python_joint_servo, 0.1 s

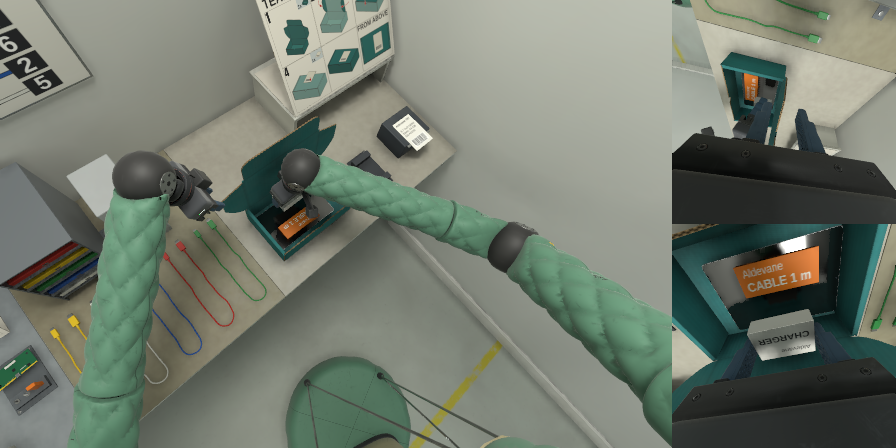R joints 35 21 -55 92 33 -87 33, 765 -18 105, 20 6 -98, -32 95 -1, 74. L joints 26 27 -26 105 51 -96 -36, 754 165 245, 12 -36 -93, 95 31 0, 34. Torso joints 945. Base. Camera 411 127 956, 25 -25 -93, -40 -91 14
right.servo_j([0.617, 0.367, -0.965, 1.604, 0.578, -1.510, 0.575])
right.gripper.move(0.074)
left.servo_j([0.451, 0.470, -0.458, 1.827, 0.890, -1.676, -0.622])
left.gripper.move(0.034)
torso.move(0.945)
base.move(0.000, 0.000, 0.000)

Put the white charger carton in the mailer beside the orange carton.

right.servo_j([0.601, 0.355, -0.972, 1.569, 0.560, -1.468, 0.574])
right.gripper.move(0.065)
left.servo_j([0.452, 0.469, -0.459, 1.827, 0.889, -1.677, -0.622])
